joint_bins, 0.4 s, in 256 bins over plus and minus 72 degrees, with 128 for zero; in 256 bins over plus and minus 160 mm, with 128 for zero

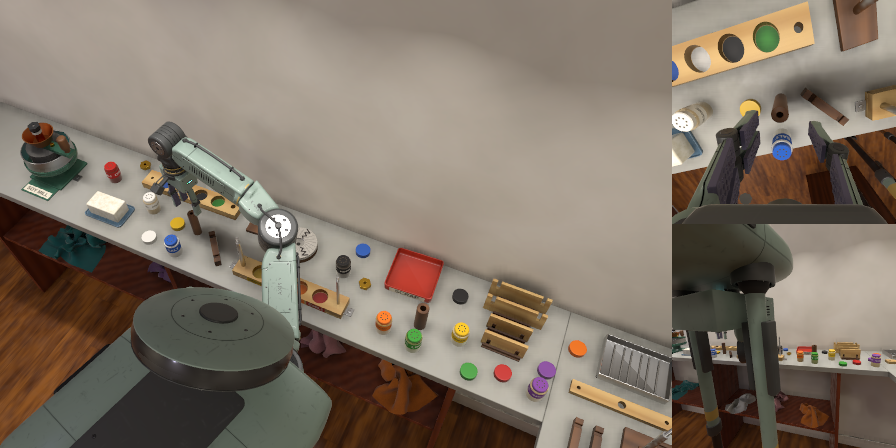R joints -34 106 -81 61 101 -106 98, 476 567 140, -1 -1 -100, 0 -100 1, 58. Torso joints 618. Base. Camera -54 -419 1405, 46 39 -80, 63 -77 -1

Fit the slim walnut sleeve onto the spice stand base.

127 127 127 125 127 128 126 97 128 128 128 128
